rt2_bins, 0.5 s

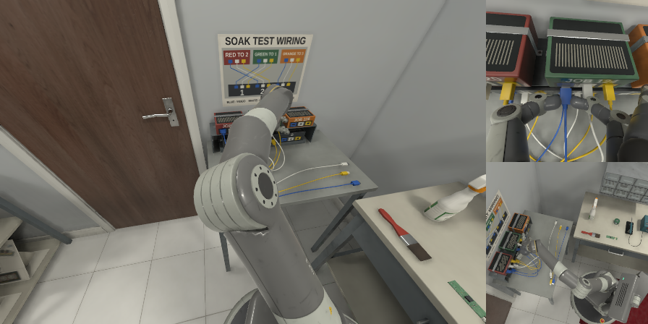R 736 312 138, 59 23 -77, 42 -90 5, 14, tips 0 -21 157, 30 126 155, 0 16 159, -30 124 156. Base. Head 17 41. Camera 37 206 559, 71 20 -67, 28 -96 1

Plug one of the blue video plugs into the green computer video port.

0 130 130 128 128 128 128 255 128 128 128 128 128 128 128 128 128 128 128 128 128 128 128 128 128
